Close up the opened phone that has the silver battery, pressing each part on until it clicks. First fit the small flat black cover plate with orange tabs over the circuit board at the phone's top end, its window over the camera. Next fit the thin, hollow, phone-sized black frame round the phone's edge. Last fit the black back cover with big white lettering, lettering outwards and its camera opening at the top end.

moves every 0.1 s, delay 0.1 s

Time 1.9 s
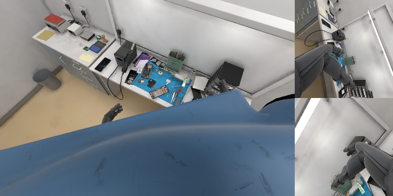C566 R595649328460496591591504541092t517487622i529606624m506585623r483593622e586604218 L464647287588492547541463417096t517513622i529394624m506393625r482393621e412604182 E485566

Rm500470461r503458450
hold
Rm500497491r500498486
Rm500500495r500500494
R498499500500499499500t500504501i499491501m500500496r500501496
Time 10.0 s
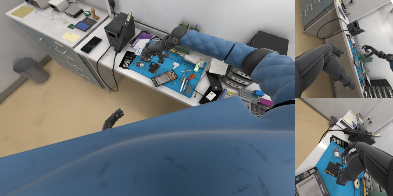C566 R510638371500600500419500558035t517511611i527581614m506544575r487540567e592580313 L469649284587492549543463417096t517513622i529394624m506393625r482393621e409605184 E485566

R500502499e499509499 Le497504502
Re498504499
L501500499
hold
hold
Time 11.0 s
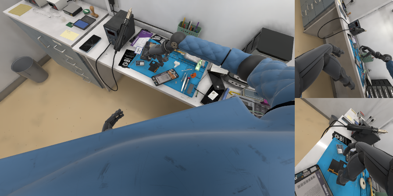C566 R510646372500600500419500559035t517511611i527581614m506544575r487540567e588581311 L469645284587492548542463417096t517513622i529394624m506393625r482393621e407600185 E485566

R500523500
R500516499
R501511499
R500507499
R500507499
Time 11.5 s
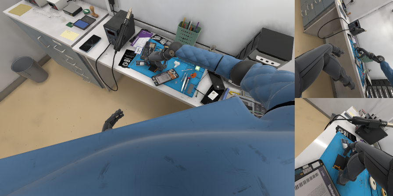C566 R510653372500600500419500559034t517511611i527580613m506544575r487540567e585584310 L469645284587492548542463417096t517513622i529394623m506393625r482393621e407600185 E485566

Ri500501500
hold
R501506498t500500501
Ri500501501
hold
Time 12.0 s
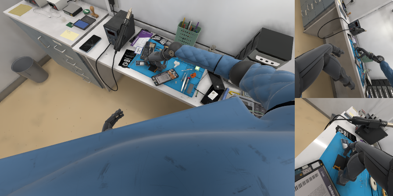C566 R509653373500600500419500559034t517511611i527580612m506544575r487540567e585584311 L469645285587492548542463417096t517513622i529394623m506393625r482393621e407600186 E485566

Rt500504497i500498497
Rt500506497i500495497
hold
Rt500505499i500495499
Rt500505500i500495500
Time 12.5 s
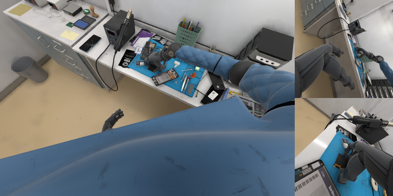C566 R509654372500600500419500559027t517516608i527576609m506544575r487540567e585584310 L469645284587492548542463417096t517513622i529394624m506393625r482393621e407600185 E485566

Rt500501500
Rt500502500i500498500 L500499499
Rt501505499i500496499m500500497r500500498
Ri500495499r500500497
Rm500500497
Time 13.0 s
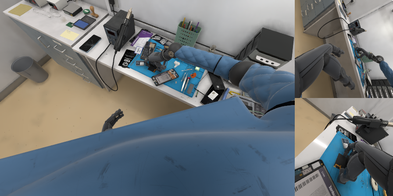C566 R509654372499600500419500559026t517517608i527576609m506544573r487540565e585584310 L469645284587492548542463417096t517513622i529394624m506393625r482393621e407600185 E485566

Rt500505499m500500497r500500497
Rm500500497r500500497
hold
Rm500500497r500500497
hold
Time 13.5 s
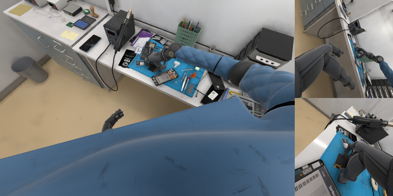C566 R509654372499600500419499559026t517517607i527576609m506544568r487540560e585584310 L469645284587492548542463417096t517513622i529394624m506393625r482393621e407600185 E485566

R502498498
R502494498m500500497r500501497
R501490499
R500487500
R500485500t501505499m500501498r500501499
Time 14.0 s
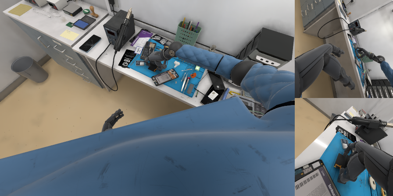C566 R510650372500600500419500559026t517517608i527576609m506544565r487541557e586583310 L469645284587492548542463417096t517513622i529394623m506393625r482393621e407600185 E485566

R500486500
R500491499
hold
R500498499
hold
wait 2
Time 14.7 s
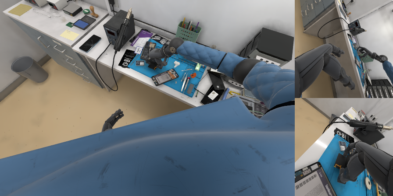C566 R510647372500600500419500559026t517517608i527576609m506545563r487542557e587582311 L469645284587492548542463417096t517513622i529394624m506393625r482393621e407600185 E485566

hold
hold
R500498498
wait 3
R504495496500502500500
R508492494500505500500
R512492491500508501500
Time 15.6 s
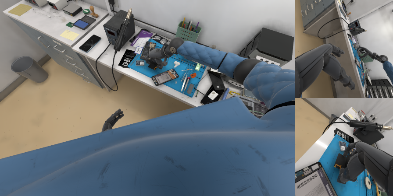C566 R511646371500600500421500561026t517517608i527576609m506545563r487542557e590582309 L469645284587492548542463417096t517513622i529394623m506393625r482393621e407600185 E485566

R515494489499511501500
R518496486499513501500
R520497485499515500500
R522498484499517500500
R522499483499517501500
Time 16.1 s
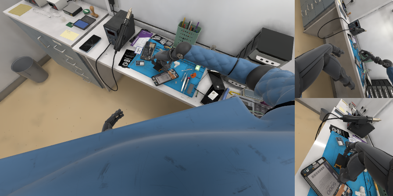C566 R520644364499600499437500578026t517518607i527575609m506545563r487542557e600584301 L469645284587492548542463417096t517513622i529394624m506393625r482393621e407600185 E485566

R521500483499516501500e517501483
R520501485499516501500e514500485
R518502487499514500500
R515504488500511500500
R511506491500507500500
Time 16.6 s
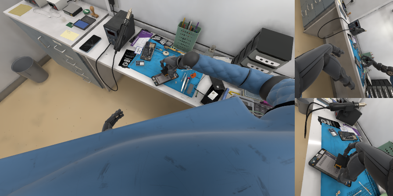C566 R531645357496600498462501593026t517518607i527575609m506545563r487542557e608585293 L469645284587492548542463417096t517513622i529394624m506393625r482393621e407600186 E485566

R508507493499504500500
R504504496
hold
hold
R500504499501500499500
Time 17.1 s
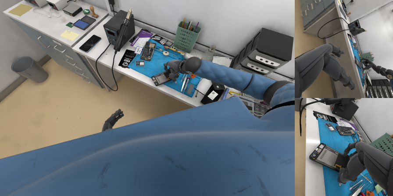C566 R534648355496600497467501594026t517518607i527575609m506545563r487542557e609585291 L469645284587492548542463417096t517513622i529394623m506393625r482393621e407600186 E485566

R501509499
R500509499
R500505499
R500504499
R500504499
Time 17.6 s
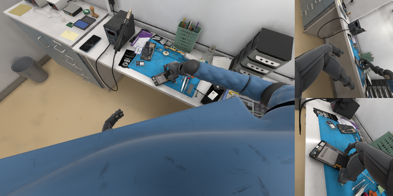C566 R534652355497600498467501595026t517518607i527575609m506545563r487542557e607587290 L469645284587492548542463417096t517513622i529394624m506393625r482393621e407600186 E485566

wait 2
R500500499r500501500
R500499499t501503500i500497500m500499502r500500502
R500498499t501498503i500502503m500498507r500499505
R500497499t500495503i500505504m500500508r500496508
R500495499t500494504i500506504m500501507r500498507
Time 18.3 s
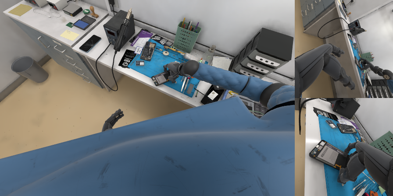C566 R534652355497600498467500594027t517516610i527576611m506543569r487541561e607587290 L469645284587492548542463417096t517513622i529394624m506393625r482393621e407600186 E485566

R501493499t500494503i501507503m500500506r500499505
R501493499t500497501i500506502r500501503
R500495499t500499500i500501500
hold
Ri500498499
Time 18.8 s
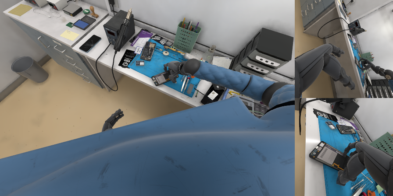C566 R534650354497600498467501595035t517511612i527582613m506543575r487540567e608586290 L469645284587492548542463417096t517513622i529394624m506393625r482393621e407600186 E485566

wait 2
R502498503501502499500t500506496i499494496
R505498507501504498500t500511496i499489496
R507499508501504498500t500504500i500497500
R507499508501503499500t501512496i499489495m500500498r500500498
Rt500504499i500497499m500501500r500499500
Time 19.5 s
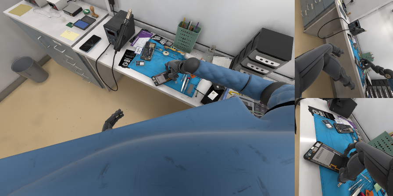C566 R536650358499600499472500596024t517518610i526574611m506543575r487540567e607587291 L469645284587492548542463417096t517513622i529394623m506393625r482393621e407600186 E485566

Rt501508496i499490495m500500499r500500499
R500500499t501514495i499485494m500500497r500500497
R500503499t500499500i500501501m500500501r500500501
R500506499
R500506499t499491503
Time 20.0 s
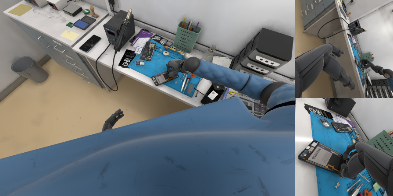C566 R537651358499600500473500596006t518530606i525562606m506544573r487540565e607587290 L469645284587492548542463417096t517513622i529394624m506393625r482393621e407600186 E485566

R500503499
hold
R500500499500498499500i500501500
R500500499500497499500i500502501
R500500499501496500500t500498501
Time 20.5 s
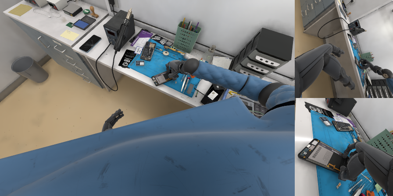C566 R537652359500600500471500596016t517524607i526569608m506544575r487540567e607587291 L469645284587492548542463417096t517513622i529394623m506393625r482393621e407600186 E485566

R500500500500496500500
R500500499500496500500
R501500499500496500500
hold
R501500499500499500500t499499500
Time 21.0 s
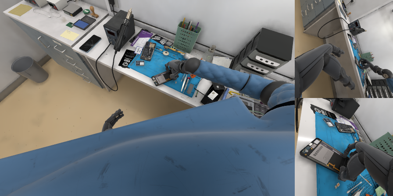C566 R537652359499600500464500593018t518523608i526570609m506544575r487540567e608586291 L469645284587492548542463417096t517513622i529394623m506393625r482393621e407600186 E485566

hold
hold
R500501499500499500500
R500501499500498500500
R500501499500497500500
R500501499500497500500
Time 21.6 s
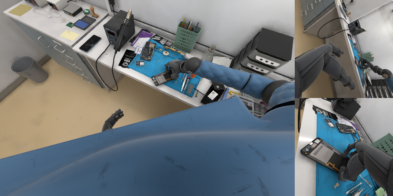C566 R537652359499600500461499592018t517522607i526570609m506544575r487540567e608585292 L469645284587492548542463417096t517513622i529394624m506393625r482393621e407600186 E485566

R500502499500497500500
R500502498500497500500t500500501
hold
R500502498
R500503498t500500501i500500501
R500504498
R500505498
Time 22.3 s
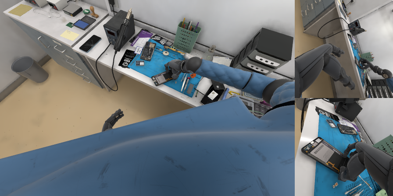C566 R536652359499600501458499591018t517522607i526570609m506544575r487540567e608585292 L469645284587492548542463417096t517513622i529394623m506393625r482393621e407600186 E485566

R500506498t500501501
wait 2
R500504497
R501501497
R501499497i500501501
R500496498
R500493498500501499500
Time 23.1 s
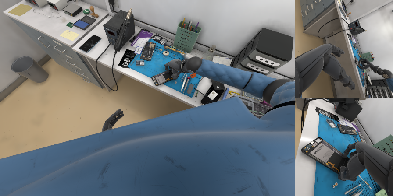C566 R537652359499600500458500591017t517524608i526570610m506544575r487540567e609584292 L469645284587492548542463417096t517513622i529394623m506393625r482393621e407600186 E485566

R500491499500503500500
R500492500500504500500i500500499
R500494499500503500500t500499499
hold
R500498499500501500500
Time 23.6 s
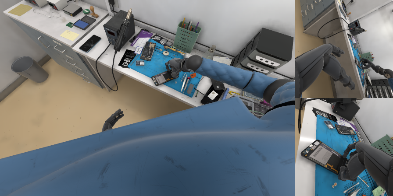C566 R537649359499600500462500593017t517523608i526570609m506544575r487540567e609584292 L469645284587492548542463417096t517513622i529394624m506393625r482393621e407600186 E485566

hold
hold
R500495499
R500492499
R500490500
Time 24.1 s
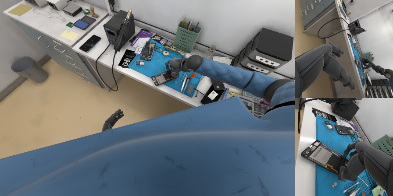C566 R537648359499600500463500593018t517523607i526570609m506544575r487540567e609584292 L469645284587492548542463417096t517513622i529394623m506393625r482393621e407600186 E485566

R500492499
R500495499
hold
hold
Rt502510505i499492503
hold
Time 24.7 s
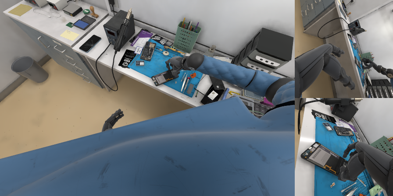C566 R537646359499600500463500593016t517524608i526569609m506544575r487540567e610583292 L469645284587492548542463417096t517513622i529394624m506393625r482393621e407600186 E485566

Ri499491502
Rt501503504i499492502
Ri499495502
Rt500499504i500498503
Rt499498504i500502504
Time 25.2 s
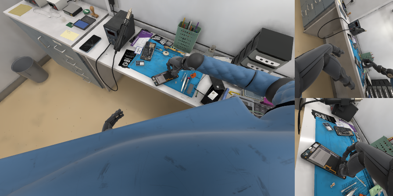C566 R537646359499600500463500593005t519530617i525559616m506544575r487540567e610583292 L469645284587492548542463417096t517513622i529394624m506393625r482393621e407600186 E485566

Rt499497504i500503504
Rt499496504i500504504
Rt499496503i500504504
Rt499496503i500505504
Rt499496502i500505503
Rt499495503i500505503
R499502498i500505503
R499506498i500505502
R499507498
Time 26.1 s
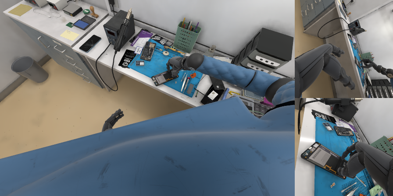C566 R536647358499600500463500593019t517522624i526570624m506544575r487540567e609584292 L469645284587492548542463417096t517513622i529394624m506393625r482393621e407600186 E485566

R500505499
R500504499t500501499
R501505499t501501499i500501501
R501506498t502502499
Rt502504499
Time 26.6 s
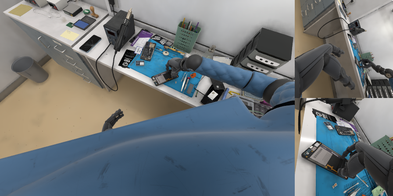C566 R536648359499600500463500593021t516520623i526571625m506544575r487540567e609584292 L469645285587492548542463417096t517513622i529394624m506393625r482393621e407600186 E485566

R501506498500499499500t503505500i500502501e501499501
R502506498500498499500t503506500
R502506498500498499500t502506501i500503501
R502506498500498499500
R502506499500498500500
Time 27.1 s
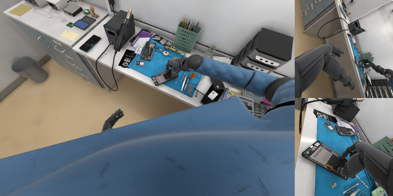C566 R536648359499600501460499592018t519523624i526571625m506544575r487540567e609583293 L469645285587492548542463417096t517513622i529394624m506393625r482393621e407600186 E485566

R502507499500498500500t497496500i500501499
R502507498500499499500t495494499i500500498
Rt492492499i500501498
R503506498t491491499i500500498
Rt491491500
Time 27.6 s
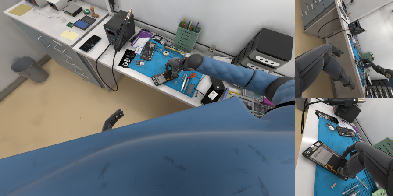C566 R536648359499600500458499591020t516522623i526572624m506544575r487540567e609583293 L469645285587492548542463417096t517513622i529394624m506393625r482393621e407600186 E485566

Rt495492500i500499501
hold
hold
R503503498t506495501i500500501
R503502498t512497502i500501502
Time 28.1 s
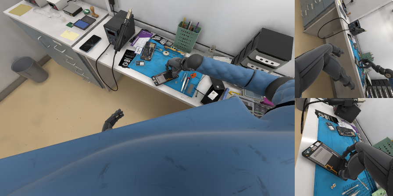C566 R536648359499600500458499591025t511516622i526571624m506544575r487540567e610583293 L469645284587492548542463417096t517513622i529394624m506393625r482393621e407600186 E485566

R503501498500499500500t516498502
R502502498t515499501i500502502
R502502498500498499500t508500500
R502503499500498499500t497502500i500503499
R501503499499498500500
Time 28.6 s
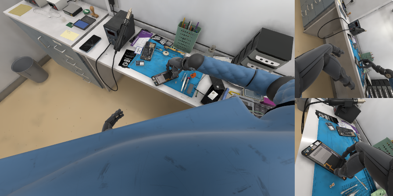C566 R537648359499600501456499590027t528515624i526572626m506544575r487540567e610582293 L469645284587492548542463417096t517513622i529394624m506393625r482393621e407600186 E485566

R502503499
R502502499500499499500i500500498
Rt499502501i500499498
Ri500498499
Ri500497500
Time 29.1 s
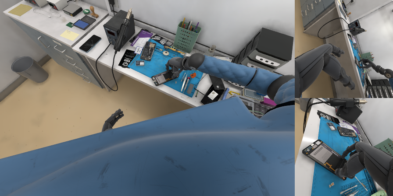C566 R537648359499600500455500589026t523515625i526572623m506544575r487540567e610581294 L469645284587492548542463417096t517513622i529394623m506393625r482393621e407600186 E485566

Rt499502500i500499501
R502502499501498500500t499502500i500500501
R502502500501496500500i500501501
R502503500500496499500i500502502
R502503500500496499500t499502500i500503502
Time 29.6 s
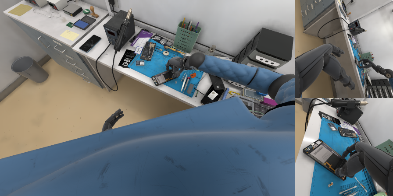C566 R537648360499600500451500587025t523516625i526571624m506544575r487540567e611581294 L469645284587492548542463417096t517513622i529394624m506393625r482393621e407600186 E485566

R503502500501496500500i500504502
R503503500501496500500
R503503500500496500500i500504500
R502503500500495499500i500502498
R502503500500495499500
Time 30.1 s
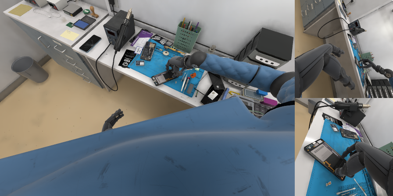C566 R537648360499600500444500583025t523517625i526574625m506544575r487540567e611579295 L469645285587492548542463417096t517513622i529394624m506393625r482393621e407600186 E485566

R503503499500496500500
Ri500497500
R502502499501499499500i500495501
Ri499493501
Ri499493501
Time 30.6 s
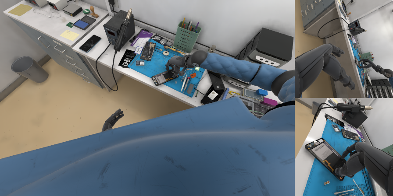C566 R537648361499600500441499581023t523517625i526571625m506544575r487540567e612578296 L469645284587492548542463417096t517513622i529394623m506393625r482393621e407600186 E485566

Rt496492498i501507499
R502500498t494492493i501513488
R502496498t494497485i501510484
R501491498t497502485i501504486
R500489498t500512495i500494499m500500498r500501498
